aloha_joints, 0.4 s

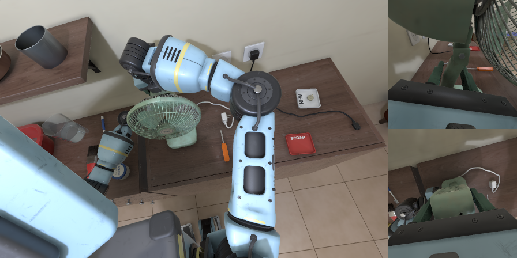R joints 124 29 -92 82 -91 89 59, 599 -163 268, 20 -3 -98, -10 -100 1, 84. L joints 73 -7 -42 47 -72 62 -97, 561 -176 144, -10 -99 -14, -97 13 -23, 40. Torso joints 444. Base. Camera 170 -266 786, 42 6 -91, -26 -95 -18
[1.276, -0.119, -0.737, 0.820, -1.258, 1.075, -1.694, 0.37, 2.158, 0.503, -1.599, 1.434, -1.586, 1.560, 1.025, 0.76, 0.444, 0.000, 0.000, 0.000]

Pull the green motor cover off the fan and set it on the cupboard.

[1.272, -0.114, -0.738, 0.832, -1.260, 1.071, -1.688, 0.21, 2.160, 0.504, -1.599, 1.435, -1.585, 1.562, 1.025, 0.61, 0.444, 0.000, 0.000, 0.000]
